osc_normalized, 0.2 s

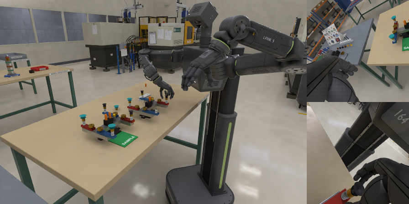R 246 -83 111, -4 0 -100, -94 35 4, 41, tips 13 13 104, 20 66 105, 5 65 105, -9 35 54, -18 33 49. L 317 472 350, 0 0 -100, -100 0 0, 81, tips 13 10 103, 18 -89 104, 3 -89 105, -11 -90 102, -24 -88 86. Base. Camera 603 1023 521, -22 -91 -36, -97 24 0

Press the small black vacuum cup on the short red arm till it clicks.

[-0.014, 0.005, 0.095, -0.003, -0.038, 0.001, 0.00, 0.000, 0.000, 0.000, 0.000, -0.007, 0.000, 0.000, 0.000, 0.000, 0.000, 0.000, 0.000, 0.003, -0.003, 0.008, 0.000, 0.000, 0.000, 0.000, 0.000, 0.000, -1.00, 0.000, 0.000, 0.000, 0.000, 0.000, 0.000, 0.000, 0.000, 0.000, 0.000, 0.000, 0.000, 0.000, 0.000, 0.000, 0.000, 0.000, 0.000]
